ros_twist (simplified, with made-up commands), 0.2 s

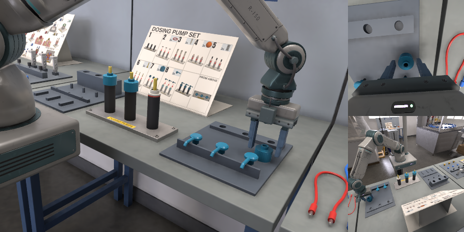R 464 -456 32, 0 0 -100, -2 -100 0, 57. Base. Camera -199 -610 339, 78 51 -36, 57 -82 8

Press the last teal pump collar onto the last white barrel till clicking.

twist: {linear: {x: 0.000, y: 0.000, z: -0.009}, angular: {x: 0.00, y: 0.00, z: 0.00}}
gripper: {position: 0.057}
cmd_vel: {linear: {x: 0.000, y: 0.000}, angular: {z: 0.00}}
